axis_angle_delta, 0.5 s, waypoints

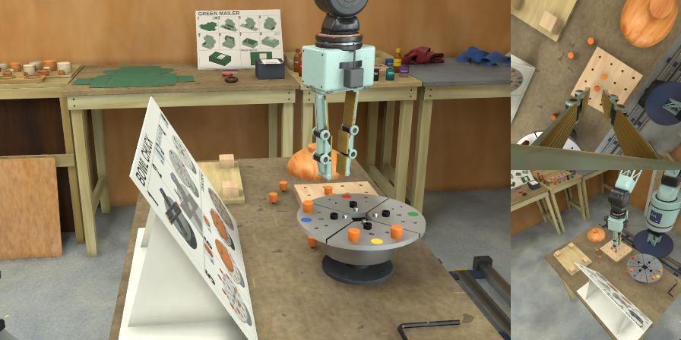R 828 117 102, 0 1 -100, -93 -38 0, 32. Base. Camera 1117 1251 507, -11 -94 -34, -99 11 -1

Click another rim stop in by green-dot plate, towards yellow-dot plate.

position: -0.1 -0.4 -5.5; rotation: -0.99 -0.11 -0.02 0.7
base: 0.0 0.0 0.0
